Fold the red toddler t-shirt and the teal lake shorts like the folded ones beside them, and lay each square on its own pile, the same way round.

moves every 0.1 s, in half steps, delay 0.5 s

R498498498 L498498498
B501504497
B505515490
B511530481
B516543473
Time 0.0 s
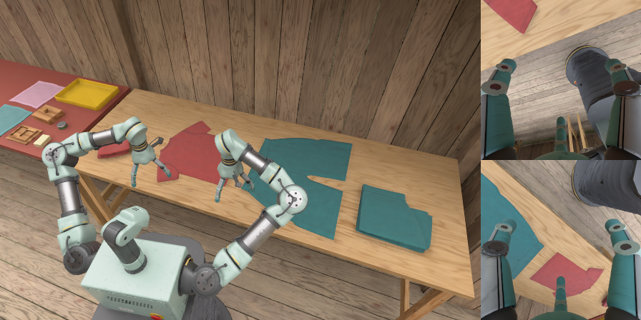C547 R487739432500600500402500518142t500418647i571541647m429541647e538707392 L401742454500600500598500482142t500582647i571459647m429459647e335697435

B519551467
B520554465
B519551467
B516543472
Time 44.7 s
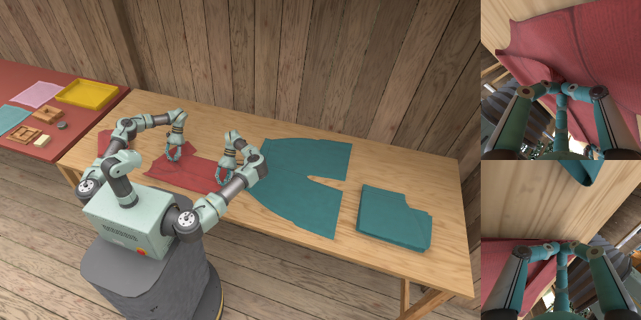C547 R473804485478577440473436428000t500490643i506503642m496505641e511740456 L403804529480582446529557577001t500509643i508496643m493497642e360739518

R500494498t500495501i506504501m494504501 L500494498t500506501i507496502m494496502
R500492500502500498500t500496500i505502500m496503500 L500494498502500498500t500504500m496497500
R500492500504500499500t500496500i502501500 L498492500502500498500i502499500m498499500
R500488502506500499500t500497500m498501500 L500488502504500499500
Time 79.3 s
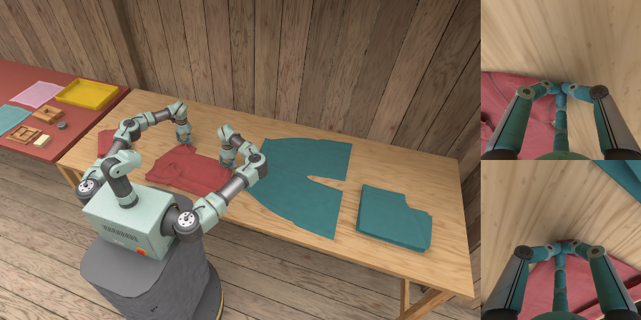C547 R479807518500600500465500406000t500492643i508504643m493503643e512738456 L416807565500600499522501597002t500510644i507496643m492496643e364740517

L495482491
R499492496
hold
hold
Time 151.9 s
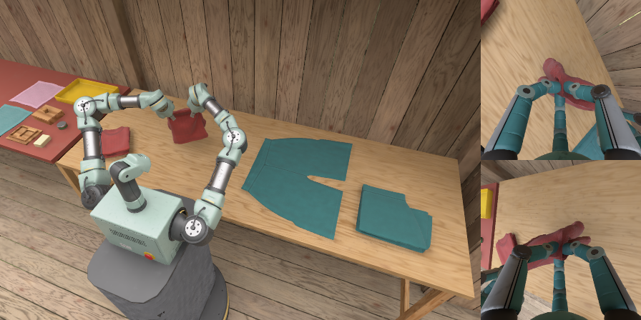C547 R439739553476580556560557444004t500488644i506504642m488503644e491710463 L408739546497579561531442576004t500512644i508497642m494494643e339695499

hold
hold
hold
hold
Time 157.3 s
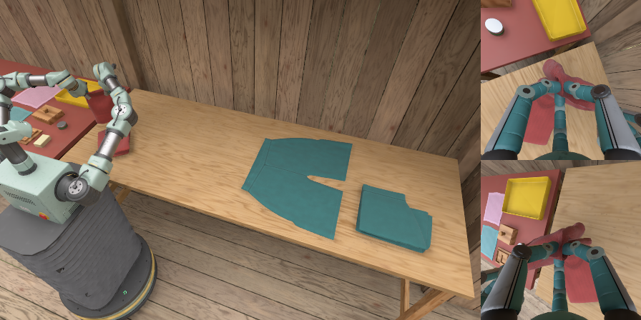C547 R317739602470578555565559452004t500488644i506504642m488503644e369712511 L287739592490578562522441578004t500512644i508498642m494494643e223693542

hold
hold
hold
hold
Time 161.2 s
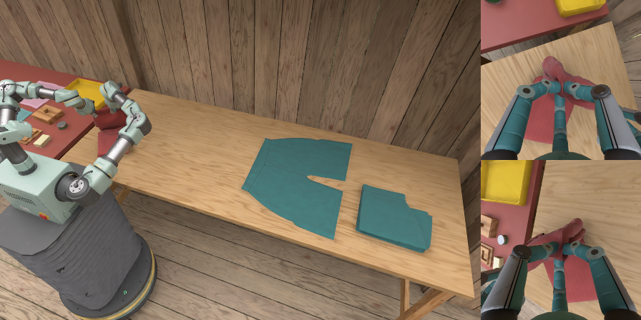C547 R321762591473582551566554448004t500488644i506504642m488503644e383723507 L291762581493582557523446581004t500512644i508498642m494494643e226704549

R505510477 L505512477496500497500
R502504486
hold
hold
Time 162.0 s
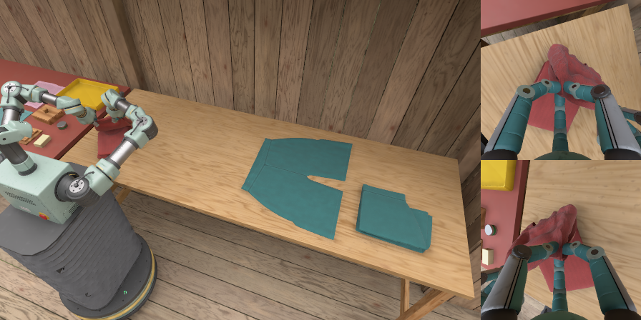C547 R324770580474585546567550445004t500488644i506505642m488503644e390725504 L294770570494585552522450584004t500512644i508498642m494494643e229707551

R498498498
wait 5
R501496494498498500500 L499498492
R502498488 L498500486498500500500
R505500480496498499500 L501502478496500499500
R506504475496500497500 L504504474494500499500
R508506471494500497500 L506506471
R509508467494500497500 L509508469494500499500
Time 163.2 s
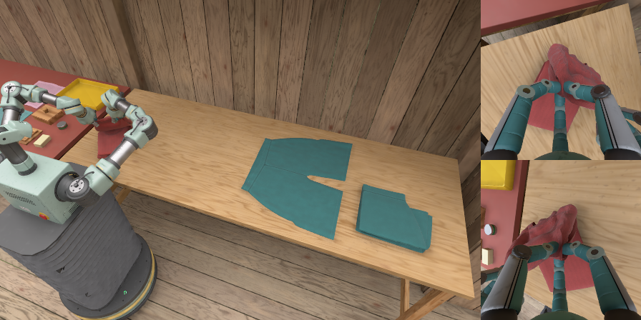C547 R324770580474585546567550445004t500488644i506505642m488503644e389725504 L294770570494585552522450584004t500512644i508498642m494494643e229707551

R509508467494500499500 L509510467494500497500
R509510467494500499500 L509510467494500497500
R507512469494500497500 L507512467494500497500
R507514469494500497500 L507512467494500499500
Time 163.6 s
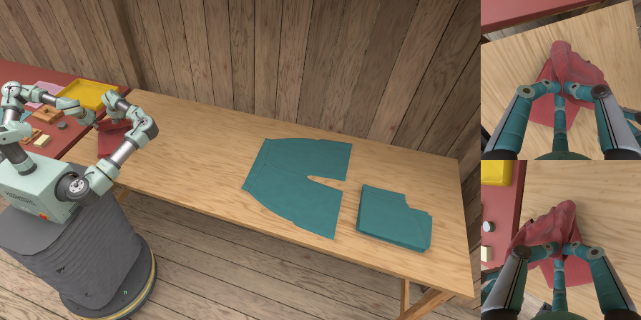C547 R325770578474586544568549445004t500488644i506505642m488503644e391725503 L294771567495586551522452585004t500512644i508497642m494494643e229708551

R507514469494500497500 L507514469494500499500
R509516467494500499500 L507516469494500499500
R509518467494498499500 L507518467494500497500
R509520469494498497500 L507520467492500497500
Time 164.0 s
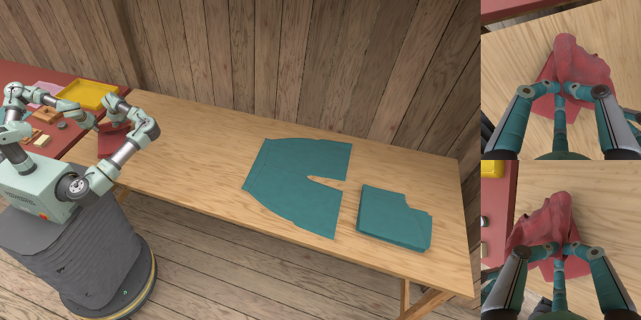C547 R326772572475588541568546443004t500488644i506505642m488503644e393724501 L296773562496588548522454586004t500512644i508497642m494494643e231709551

R507522469492500497500 L507522469492500497500
R507524469492500497500 L507526469492500499500
R506526471492500497500 L506526471494500499500
R506526473494500497500 L506526473494500497500
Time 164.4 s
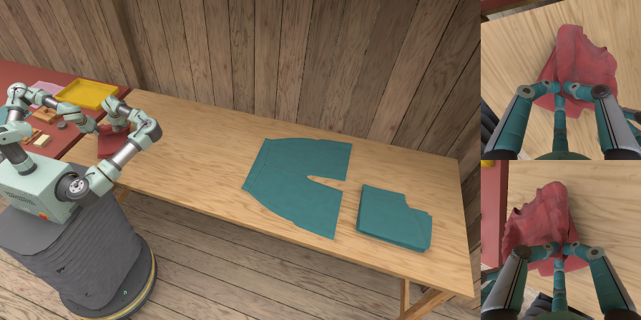C547 R328776566476590538569543441004t500489644i506505642m488503645e396725499 L297776556497589545521457588004t500512644i508497642m494494643e234711552

R506528475494500499500 L505526477494500497500
R505528477494500499500 L503528478494502497500
R505528480494498497500 L503528480494502499500
R505528482494498497500 L503528482494500499500
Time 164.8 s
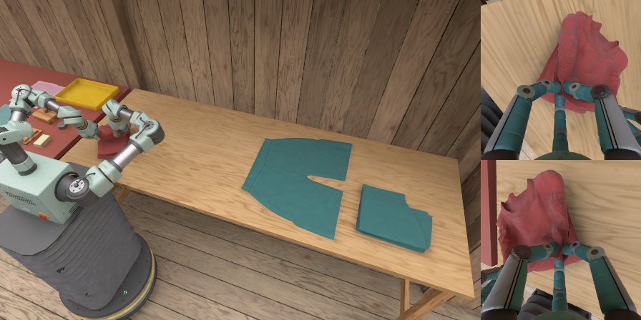C547 R329780561477591534570539440004t500489644i506505642m488503645e398726498 L299780551498591540521461590004t500512644i508497642m494494643e236715554

R502526484494500497500 L502526484494500499500
R502524486 L502524486494500497500
R501520490496500499500 L499520490
R501516492 L499516492
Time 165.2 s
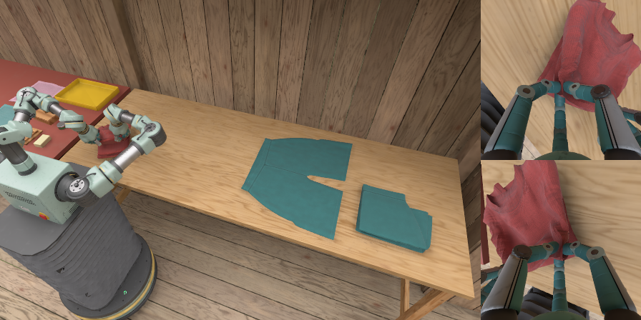C547 R330786556478593530570536439004t500489644i506505642m488503645e400729497 L300786546499593537521464591004t500512644i508497642m494494643e239719555

R501508496 L499508494498500500500
hold
hold
hold
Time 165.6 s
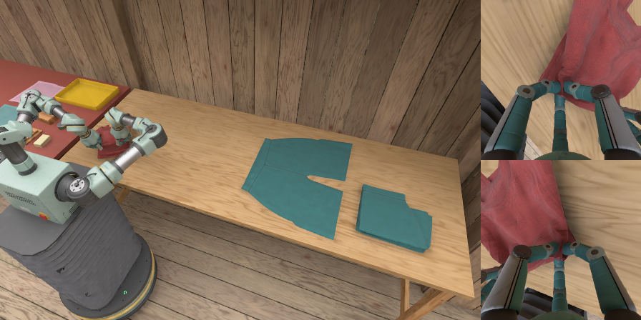C547 R331791553480594527571533438004t500489644i506505642m488503645e400731497 L301791543500594534521467592004t500512644i508497642m494494643e240724556

R499500496498500498500 L499500496
R499502492 L501500494
R499502490 L501502490
R501502490 L501500490498500500500
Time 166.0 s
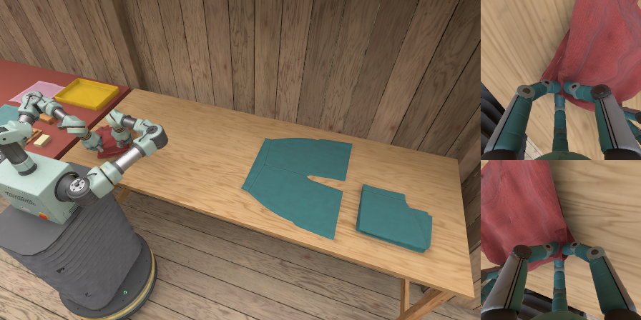C547 R331793553479594526571533438004t500489644i506505642m488503645e401732497 L301794543501595533521468592004t500512644i508497642m494494643e240726557

R502500488498500498500 L502500488
R502500488 L502500488
L499500490498500498500
hold
L498498498
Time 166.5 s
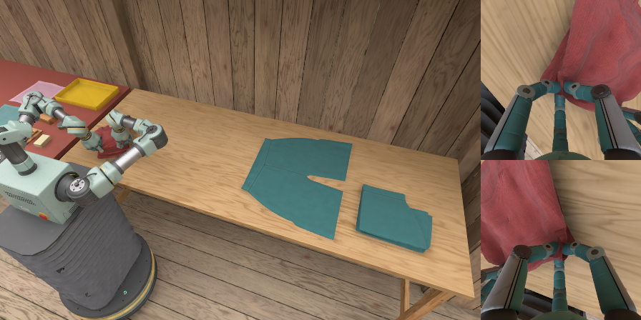C547 R331794552480595525571532437004t500489644i506505642m488503645e400732497 L301794542501595532521468592004t500512644i508497642m494494643e241726557

hold
hold
hold
hold
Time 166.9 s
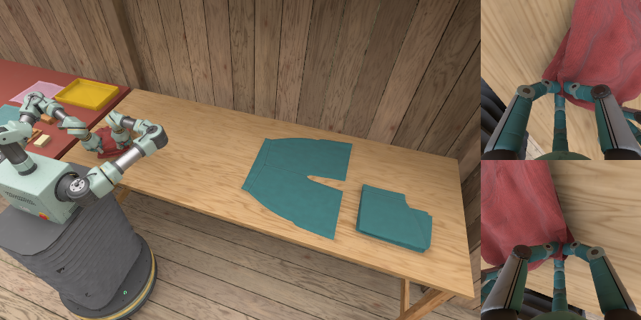C547 R332794550481595524572531437004t500489644i506505642m488503645e401732496 L301794540501595532521469593004t500512644i508497642m494494643e241727557

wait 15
R500498498
R500496498t500519489i480487484m527488480 L500496498t500480488i477511482m522515481
Rt500508496i493494495m514495492 Lt500486492i483508489m516511488
R500494498t500495501i508503503m498504500 L500494498t500498499i497499499m501503498
Rt500492502i512505504m495507502 L498494498t500507502i508493503m491497503
R498494498t500491502i513506504m494507502 L498494498t500509502i510491504m488495503
R498494498t500490502i511506503m492507502 L498494498t500510502i512491504m487494503
R498494500t500494501i506503501m495503501 Lt500507502i508495502
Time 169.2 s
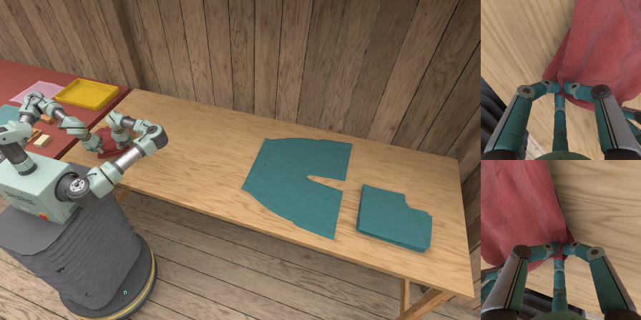C547 R332794550481595524572530437004t500489644i506505642m488503645e401732496 L301794540502595531521469593004t500512644i508497642m494494643e241727557

R498494500i503502500m497502500 L500494500t500504501m495498501
R498494498 L498494500t500501500i501500500m499499500
R498490498 L498490498
R499484496m499500500 L497484493
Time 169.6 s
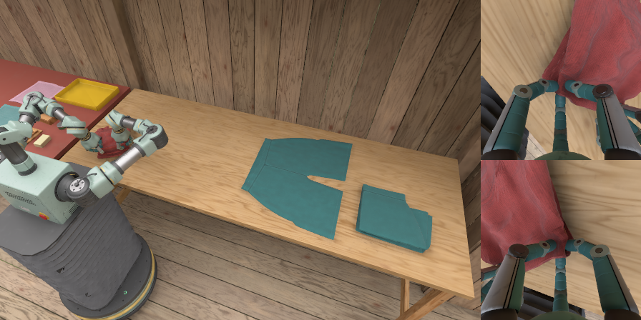C547 R332794550481595524572530437020t500482646i515508646m484509646e401732496 L301794540502595531521469593016t500518645i513492645m487492645e241726557

R501478496 L497478492
R501474496 L497472492t500501500i501500500m499500500
R503468494 L497468493
R505464495t500499500i501501500m499500500 L497464495t500501500i501499500
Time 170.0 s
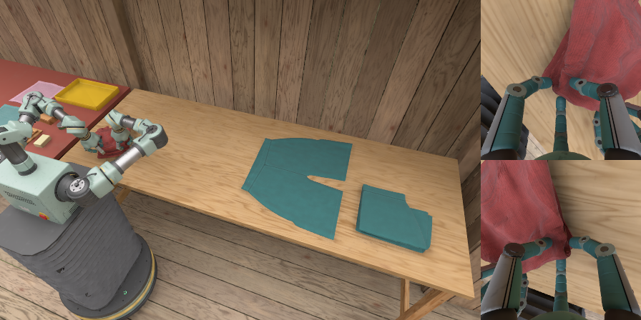C547 R332793550481595524572530437032t500476647i521512647m480512647e401731496 L301793540502595531521469593033t500524647i521488647m479488647e241726557

R507462495 L496464497
R507464495500502500500 L496464497
R509464495496510499500 L496464499498500502500
R509464495494520499500t500499500m499501500 L496464501494502501500t500501500i501500500m499499500
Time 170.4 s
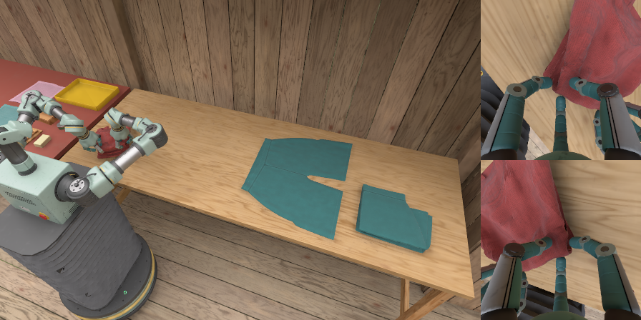C547 R332790550481595524572530437032t500476647i521512647m479512647e401729496 L301790539502595531520469593032t500524646i521488647m479488647e240724556

R509464495492526499500 L495466507492504501500
R509466493490530499500 L492466511492506501500
R513466494488532498500 L490466517492506503500
R515466494490532499500i501500500 L489466519490504503500
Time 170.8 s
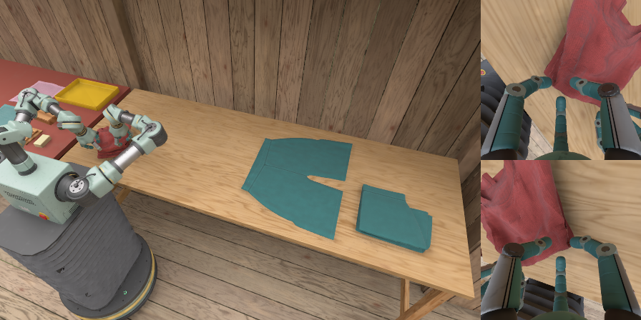C547 R333784549481595524571530437034t500475647i522513647m478512647e402725494 L300784539502595531521469593034t500525646i522487647m478488647e239720555

R519466495490532499500 L488466525490504501500
R521468495490532499500 L488466529490504501500
R521468495490532499500 L485468534490506501500
R523468493490532499500t500499500m499500500 L483470536490504501500t500501500i501499500m499500500
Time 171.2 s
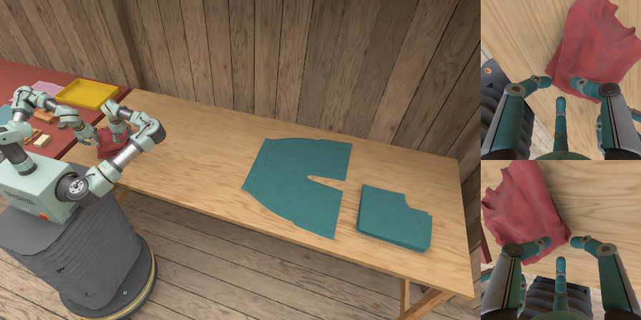C547 R335778549485596522561527426036t500474647i522513647m477513647e401721494 L300778540502596527523473594036t500526647i522487647m478487647e236716554

R525468494490532499500 L482470540492504501500
R527468494490532499500 L482468544492504503500
R529468494490530497500 L481468548492506503500
R531470492490530497500i501501500m500501500 L478470551492506503500t500501500
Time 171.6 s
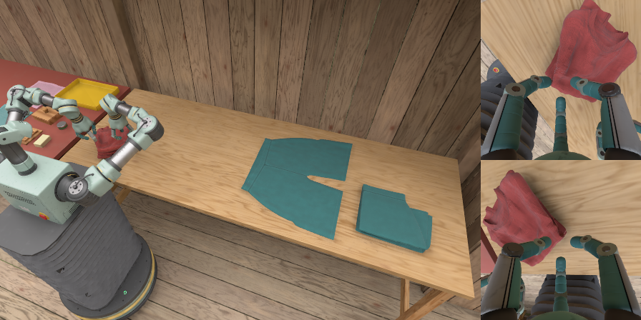C547 R339772548490598518545521413036t500474647i523513647m477513647e400716493 L298772545502598520526480595036t500526647i523487647m477487647e230714553

R533470493488532498500 L478470555492504501500
R535472493488532498500 L477472559490504501500
R537472493490532499500 L477472563490504501500
R537472493490530499500t500499500m499500500 L476472565492504501500i501500500m499499500
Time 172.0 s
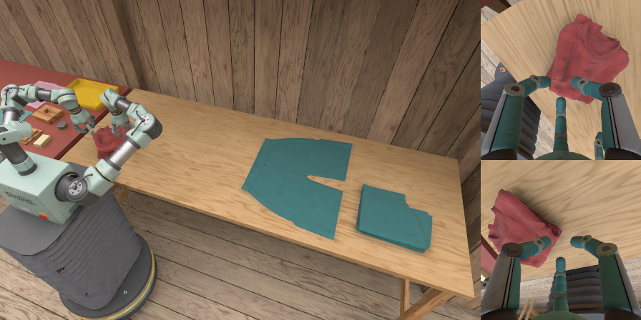C547 R344766547494599514526515405037t500473647i523513647m477513647e399712491 L294766552501599514529486595038t500527647i523486647m477487647e224712552

R537474493492528499500 L477474561492504501500
R533478495492526499500 L480478556494504501500
R527482494494522497500 L483482546496504501500
R521486495494516497500 L487486534498504502500
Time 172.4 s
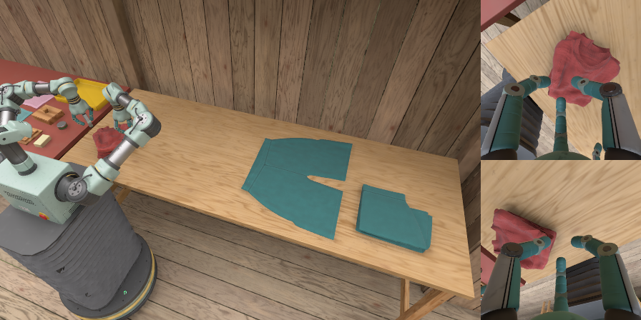C547 R350761546497600507506507400038t500473647i524514647m477514647e399708489 L291761562501600508532493595038t500528647i523486647m477487647e221710550

L491490519498502502500
hold
R500498498500500500500
hold
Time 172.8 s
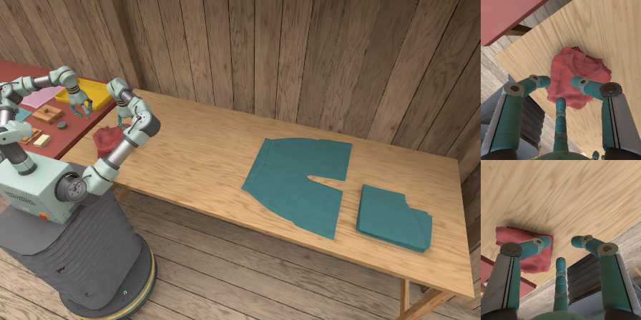C547 R357757545499600502488502401039t500472647i524514647m476514647e399705487 L286757574500600501534499594040t500528647i524486647m476486647e220708549

hold
L511510477498506498500t500495500i495503500m505503500
L523522455494512497500
L536538430491520495500t500495500i495503500m505503500
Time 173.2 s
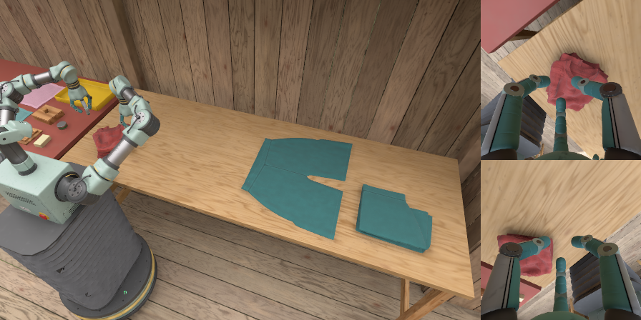C547 R360756545500600500481500402039t500472647i524514647m476514647e399704486 L284755579500600499536501593040t500528647i524486647m476486647e222707549

L546546416487524492500t500499500i498501499m502501499
L549550410485528492500t500494498i491505496m509505496
L546550416485528492500t500498500i498501500m502501500
L539548427483530491500t500495498i493504497m506504497
L531548442483528491500t500491496i488507494m512507494
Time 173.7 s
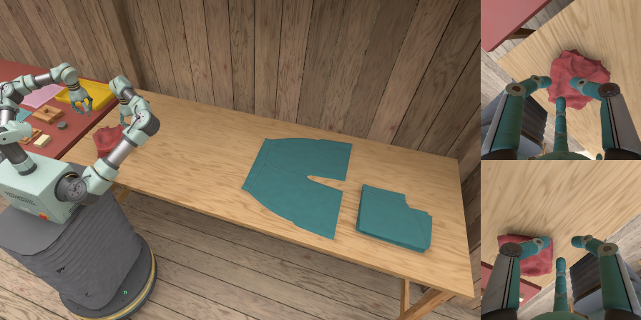C547 R360756545500600500481500402039t500472647i524514647m476514647e399704486 L286757576500600498539501592033t500524647i521488647m478488647e222708550

L522546459485528492500t500501501i502499501m498499501
L514544474487526492500m495497503
L506542485491518495500
L501540494t500502501
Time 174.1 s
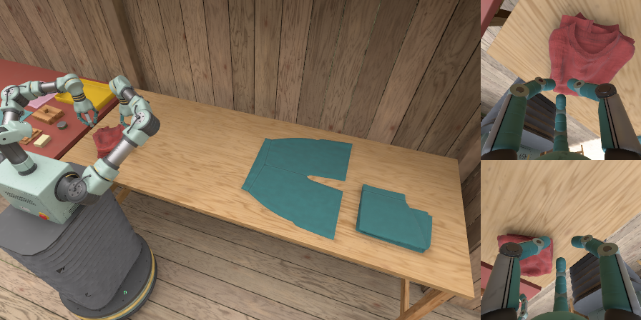C547 R360756545500600500481500402039t500472647i524514647m476514647e399704486 L295767560504599490554507584020t500519646i515492645m485491645e224715553

L498538498
L498538500
L498536500
L498532500
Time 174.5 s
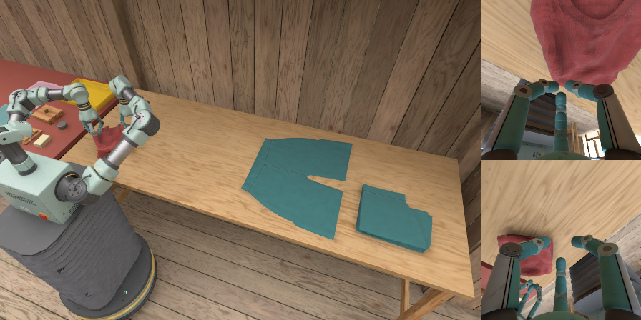C547 R360756545500600500481500402039t500472647i524514647m476514647e399704486 L300775552506598479568511572016t500518646i513493645m487492645e227723555

L500526502
L500518502
L497510504
L497504504
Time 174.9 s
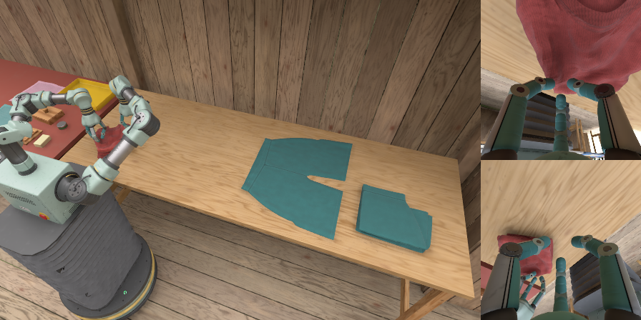C547 R360756545500600500481500402039t500472647i524514647m476514647e399704486 L300783551506597477571512569023t500520647i517490646m483490646e227728556

L497502508
L496502512
L494500515
L493500519
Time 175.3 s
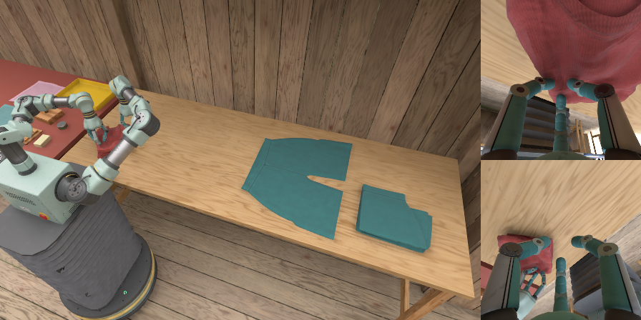C547 R360756545500600500481500402039t500472647i524514647m476514647e399704486 L300789552506597477571512569024t500520647i517490646m483490646e227732557

L491500523
L490498527
L490498529
L491498533
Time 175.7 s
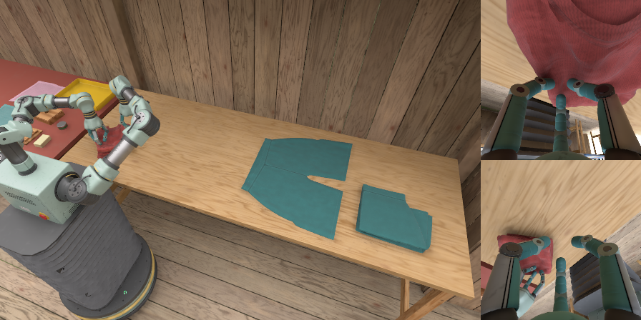C547 R360756545500600500481500402039t500472647i524514647m476514647e399704486 L300790553506597477571512569024t500520647i517490646m483490646e227732557

L489498535
L489498537
L489498537
L489498537
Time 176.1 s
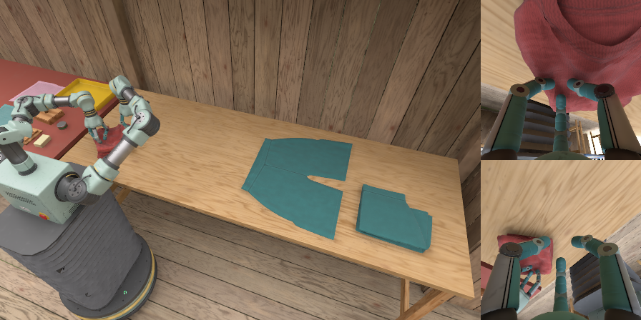C547 R360756545500600500481500402039t500472647i524514647m476514647e399704486 L298790558506597477571512569024t500520647i517490646m483490646e226732557

L489498535
L489498533
L489498531
L490498529
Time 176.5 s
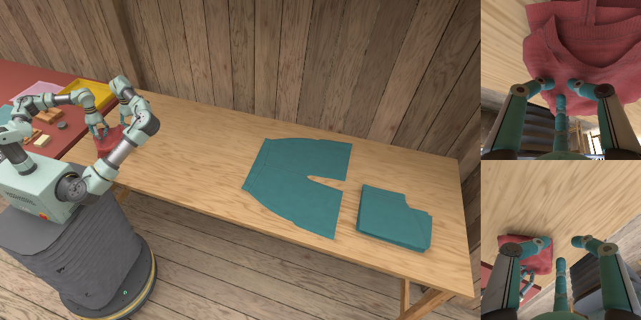C547 R360756545500600500481500402039t500472647i524514647m476514647e399704486 L297790565506597477571512569024t500520647i517490646m483490646e226731557

L490496525
L491490521
L491478519
L493468517
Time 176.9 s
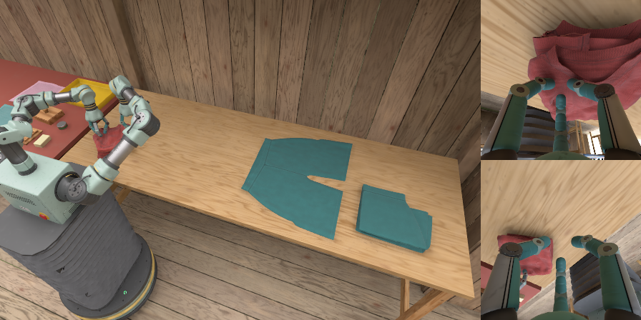C547 R360756545500600500481500402039t500472647i524514647m476514647e399704486 L295791572506597477571512569024t500520647i517490646m483490646e226731557

L494460513
L494458511
L495462507
L497470506
